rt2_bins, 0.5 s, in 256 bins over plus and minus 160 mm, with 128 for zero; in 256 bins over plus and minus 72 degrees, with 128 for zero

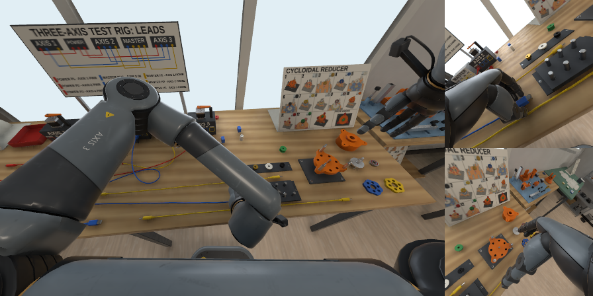R 419 -402 284, -1 25 -97, 41 -88 -23, 96, tips 17 -13 122, 29 106 123, 6 107 125, -18 107 121. L 314 -66 19, 5 -2 -100, -99 -10 -5, 24, tips 16 -25 124, 25 -65 124, 6 -66 124, -13 -40 67. Base. Camera 126 0 559, 62 0 -78, 1 -100 0

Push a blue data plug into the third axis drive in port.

0 128 128 128 128 128 128 0 128 128 128 128 128 128 128 128 128 128 128 128 128 130 128 128 128 128 254 128 115 127 128 133 128 128 133 128 128 128 128 128 128 128
